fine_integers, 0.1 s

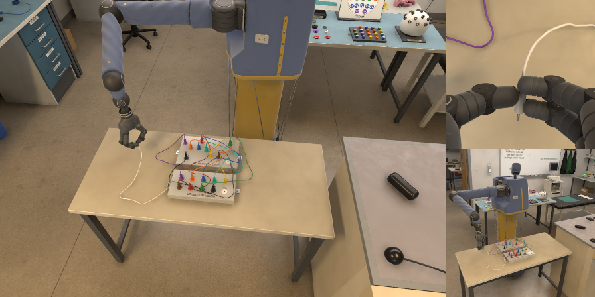R 505 -691 104, 18 8 -98, 75 -65 8, 1, tips 0 -13 158, 15 6 157, -15 14 161. Base. Camera 1490 -229 1249, -64 -1 -77, -1 100 0
50520,-69060,10360,28352,13079,3002,57,0,-1329,15825,1517,602,15672,-1517,1354,16120,0,0,0

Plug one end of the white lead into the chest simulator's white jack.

52735,-70695,15894,26853,14636,7059,0,0,-457,15349,1517,546,15620,-1517,226,15514,2,3,4
